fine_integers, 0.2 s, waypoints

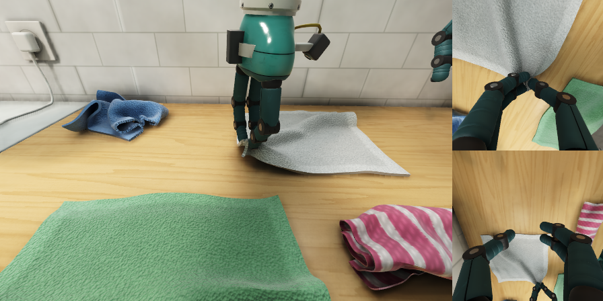R 481 -332 1004, 0 -1 -100, -100 1 0, 40, tips 0 -29 145, 12 28 146, -12 28 147. L 447 -39 927, 6 3 -100, -96 -26 -7, 0, tips 0 9 146, 12 -4 148, -12 -8 147. Base. Head 0 33. Camera 197 0 1063, 84 0 -54, 0 -100 0
48093,-33165,100399,22120,-22293,96,4027,0,-2939,14520,1151,2792,14641,-1151,2804,14667,44690,-3874,92695,-24497,18657,-443,0,0,934,14570,1151,-445,14754,-1152,-757,14660,0,0,0,-4,5759

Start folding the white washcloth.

48149,-33182,100464,22116,-22288,97,4041,0,-2934,14517,1152,2805,14636,-1152,2865,14644,43359,-1618,92802,-23602,19726,-194,0,0,-447,13931,1151,780,14195,-1151,216,14243,38,-2,0,68,5773
